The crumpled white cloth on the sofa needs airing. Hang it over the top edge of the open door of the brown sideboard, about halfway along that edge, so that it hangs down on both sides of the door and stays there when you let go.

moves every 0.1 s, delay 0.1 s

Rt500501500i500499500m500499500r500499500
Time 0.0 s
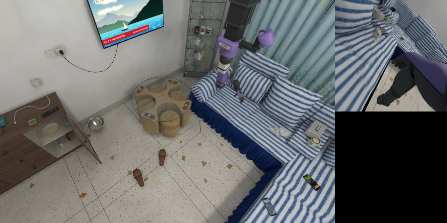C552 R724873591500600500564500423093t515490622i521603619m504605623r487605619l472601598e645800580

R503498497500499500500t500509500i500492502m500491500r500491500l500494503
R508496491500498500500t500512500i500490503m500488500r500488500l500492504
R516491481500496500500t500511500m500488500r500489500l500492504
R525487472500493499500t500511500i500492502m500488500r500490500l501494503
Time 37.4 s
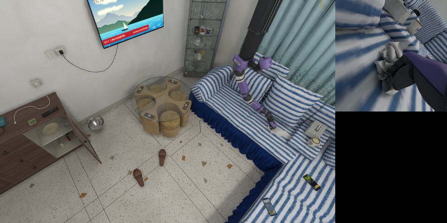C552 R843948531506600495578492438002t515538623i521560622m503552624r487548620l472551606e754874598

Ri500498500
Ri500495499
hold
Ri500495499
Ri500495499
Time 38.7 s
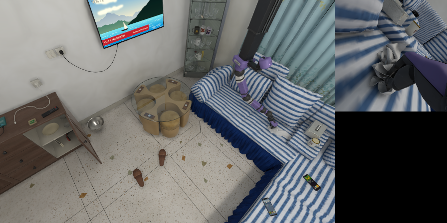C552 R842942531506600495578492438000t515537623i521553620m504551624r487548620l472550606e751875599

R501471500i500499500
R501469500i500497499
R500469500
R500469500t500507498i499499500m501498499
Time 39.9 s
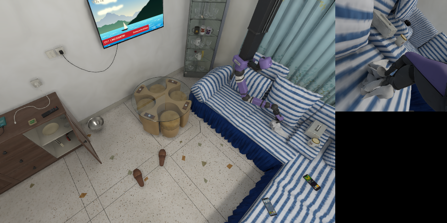C552 R842911531506600495578492438000t514542622i526550620m502549623r487548620l472550606e751876600

Ri495488495m503490496
Rt506527486i498484493
hold
hold
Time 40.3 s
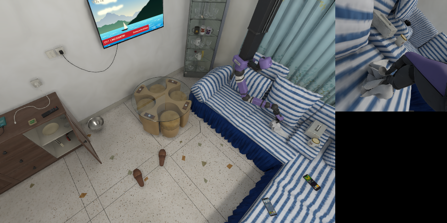C552 R842911531506600495578492438000t515543622i525552620m502550624r487548620l472550606e751876600

hold
hold
Rt505527485
hold
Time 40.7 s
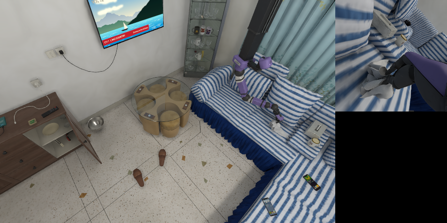C552 R842911531506600495578492438000t514543622i525552621m502550624r487548620l472550606e751876600

hold
hold
R500496500499500499500
R499491500499500498500
R499483501498500497500
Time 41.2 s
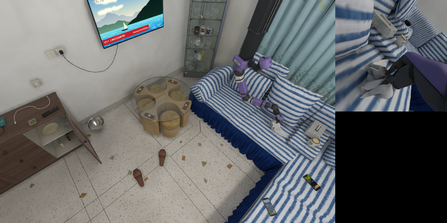C552 R842910531507600494578491438000t514543622i525552621m502550624r487548620l472550606e751876600

R499476501497500496500
R499466501495500495500
R499459501495500494500
R499455502494500493500
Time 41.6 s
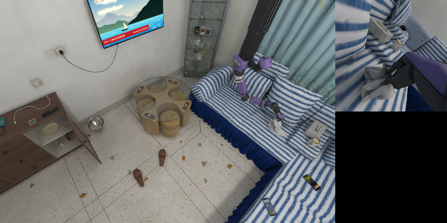C552 R842898531513599489577483438000t514543622i525552621m502550624r487548620l472550606e749877601

R498455501494500492500
R498455502494500492500
R498454501494500492500
R499454502493500492500
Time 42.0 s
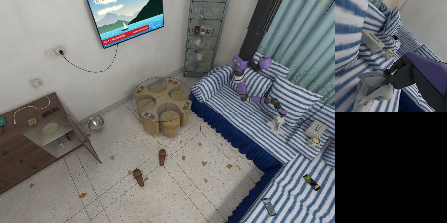C552 R842877532525595480574467441000t514543622i525552621m502550624r487548620l472550606e749878602

R499454502493500492500
R498455502493500492500
R498454501493500491500
R499454501493500491500
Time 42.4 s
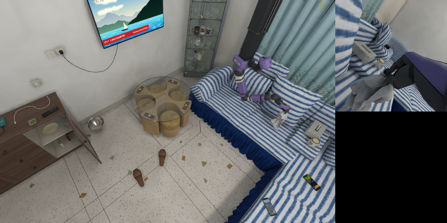C552 R841857532536588470569453445000t514543622i525552620m502550624r487548620l472550606e750877601

R499454502493500491500
R499455502494499492500
R498455502494500492500
R498454501494500492500
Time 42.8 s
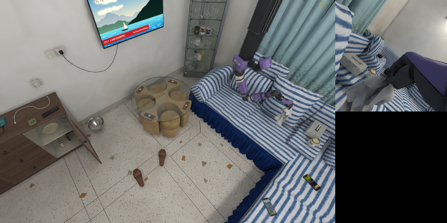C552 R841840533545581464564442449000t514543622i525552620m502550624r487548620l472550606e753874599

R499455502494500492500
R499455501494500493500
R499456501494500493500
R499458501494500493500
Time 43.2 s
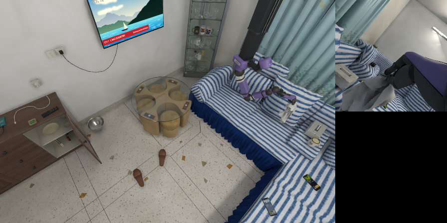C552 R841819533555571456556430455000t514543622i525552620m502550624r487548620l472550606e757870595

R499465501495500494500
R499475501496500496500
R500484501498500497500
R500493500
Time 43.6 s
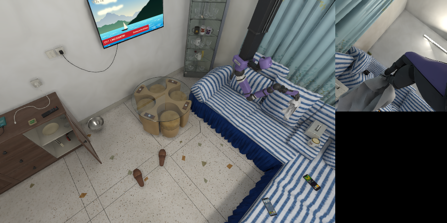C552 R840808533559565452551424460000t514543622i525552620m502550624r487548620l472550606e760867593

hold
hold
hold
hold
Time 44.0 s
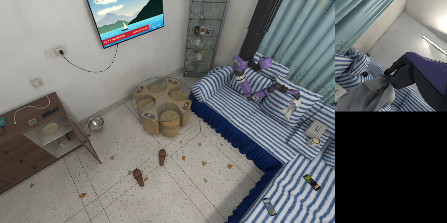C552 R840807533559565452550424459000t514543622i525552620m502550624r487548620l472550606e761867593

hold
hold
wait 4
R500495501499500499500
R500489501t504525487i495486494
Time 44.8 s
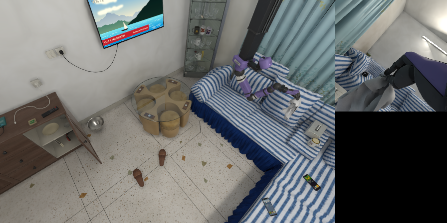C552 R840806533560564452550423460000t514543622i525552620m502550624r487548620l472550606e761867593

R500486500498500498500t504523488i495487494m503490495
R500487499t504522489
R499493500m501490495
Rt502522490i502484494m499490495
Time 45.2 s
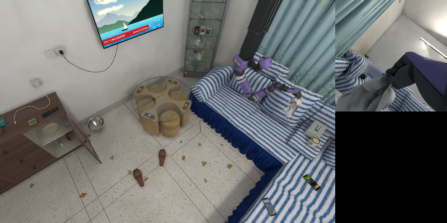C552 R840801533561562451549422461000t515542622i517556621m505551625r487548620l472550606e762864591

Rt503521490
Rm502492496
hold
Ri495486495
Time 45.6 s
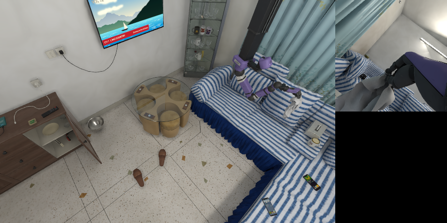C552 R840801533561562451549422461000t516543622i525554621m503549624r487548620l472550606e762865591

Rt501520491i495487495
hold
hold
hold
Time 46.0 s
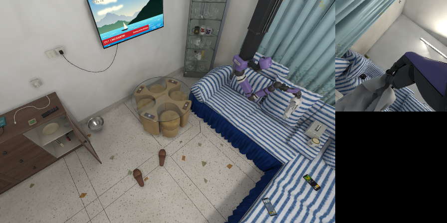C552 R840801533561562451549422461000t515543622i521555621m503549624r487548620l472550606e762865591

hold
hold
hold
hold
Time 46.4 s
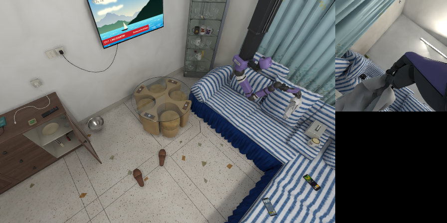C552 R840801533561562451549422461000t515543622i521555621m503549624r487548620l472550606e762865591

hold
hold
hold
hold
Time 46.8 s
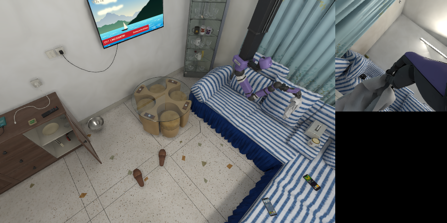C552 R840801533561562451549422461000t515543622i521555621m503549624r487548620l472550606e762865591

hold
hold
hold
hold
B501498498
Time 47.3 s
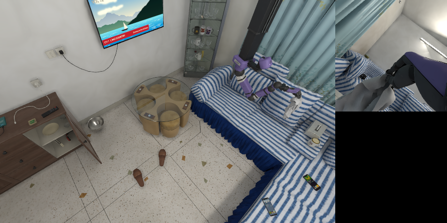C552 R840801533561562451549422461000t515543622i521555621m503549624r487548620l472550606e762865591

B502495493
B503491485
R499500499 B505487476
B507482469
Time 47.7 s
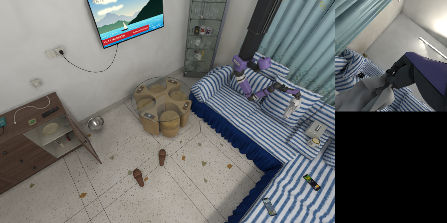C552 R834801526559562449547422459000t515543622i521555621m503549624r487548620l472550606e758865587

B509478462
B511473454
B514469447
B518465441
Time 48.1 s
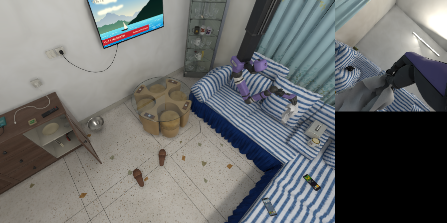C552 R806801500551562441541422453000t515543622i521555621m503549624r487548620l472550606e743864574

B522462436
B526459431
B530456426
B535454422
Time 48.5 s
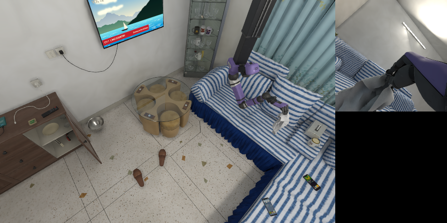C552 R770801472540562433532422446000t515543622i521555621m503549624r487548620l472550606e718864554

B539454419
B544455416
B548456414
B552458413
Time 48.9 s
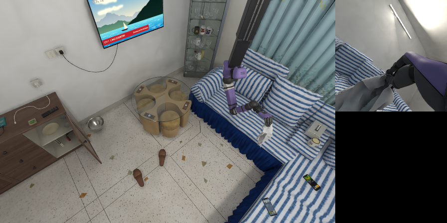C552 R714801439522562425518422440000t515543622i521555621m503549624r487548620l472550606e683864531

B554461412
B556465412
B558469413
B558474416
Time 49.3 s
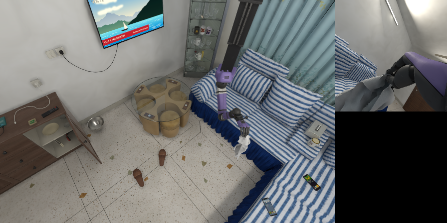C552 R645801411500562422500422438000t515543622i521555621m503549624r487548620l472550606e645864511

B557478418
B555483421
B552487424
B548491429
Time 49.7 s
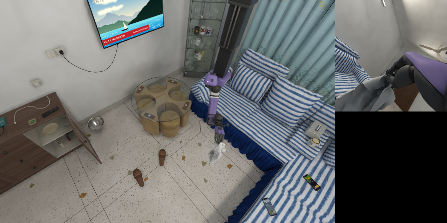C552 R596801400485562423488422439000t515543622i521555621m503549624r487548620l472550606e611864496

B544494434
B540497440
B535499446
B530500452
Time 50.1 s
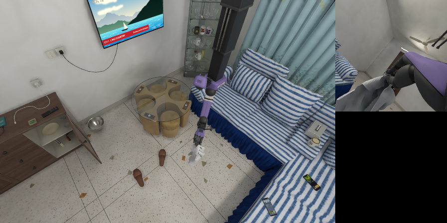C552 R555801397471562427477422442000t515543622i521555621m503549624r487548620l472550606e587864489

B525501459
B520502467
B515502474
B511501482
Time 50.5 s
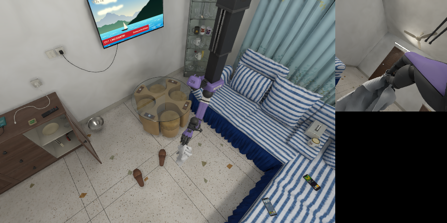C552 R533801398464562431471422445000t515543622i521555621m503549624r487548620l472550606e574864486

B506500490
B503500495
B504501493
B509502487
